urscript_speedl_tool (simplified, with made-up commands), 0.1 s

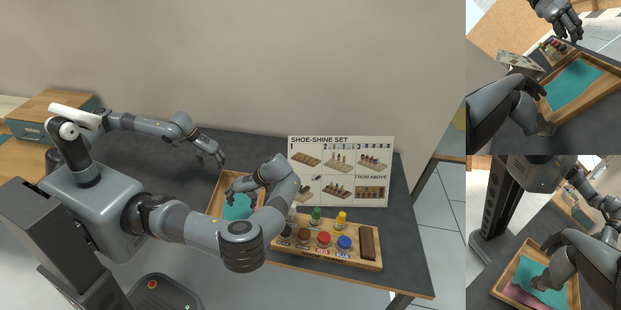R 5 820 675, -4 100 2, -97 -4 26, 59, tips 16 9 124, 27 85 125, 6 85 125, -13 40 67. L -119 826 891, 4 100 -1, -97 4 23, 59, tips 16 -9 124, 27 -85 125, 6 -85 125, -13 -41 66. Base. Camera 994, -2 66 75, 100 3 0

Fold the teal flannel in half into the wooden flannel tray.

right: speedl(in_tool([0.016, -0.010, -0.042, 0.00, 0.00, 0.00]), a=5)
right: rq_move(81)
right: set_thumb([-0.001, -0.016, 0.000])
right: set_index([0.002, 0.017, 0.000])
right: set_middle([0.000, 0.017, 0.000])
right: set_ring([0.000, 0.000, 0.000])
left: speedl(in_tool([0.034, 0.167, -0.040, 0.01, -0.03, -0.11]), a=5)
left: rq_move(82)
left: set_thumb([-0.009, 0.027, 0.000])
left: set_index([0.001, -0.026, 0.000])
left: set_middle([0.000, -0.028, 0.000])
left: set_ring([0.000, 0.000, 0.000])
set_base([0.000, 0.000, 0.00])
